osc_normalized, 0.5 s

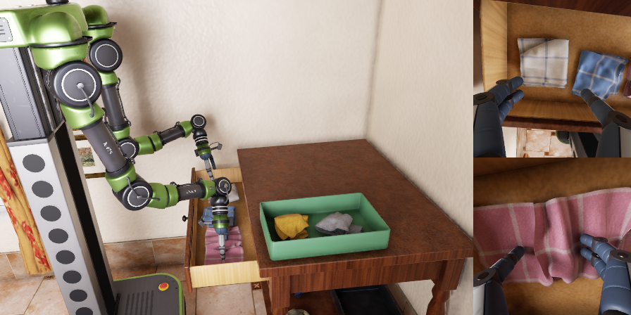R 438 -92 634, 0 1 -100, 13 99 1, 87, tips 0 -53 146, 12 51 147, -12 53 147. L 443 286 762, 21 -2 -98, -8 -100 0, 90, tips 0 54 146, 12 -53 147, -12 -52 147. Base. Camera 363 -1187 1542, 12 89 -43, 99 -16 -5

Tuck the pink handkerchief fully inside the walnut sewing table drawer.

[0.000, 0.000, 0.000, 0.000, 0.000, 0.000, -0.64, 0.000, -0.056, -0.006, 0.000, 0.053, -0.006, 0.000, 0.025, -0.001, 0.000, 0.000, 0.000, 0.000, 0.000, 0.000, -0.42, 0.000, 0.000, 0.000, 0.000, 0.000, 0.000, 0.000, 0.000, 0.000, 0.000, 0.000, 0.000]
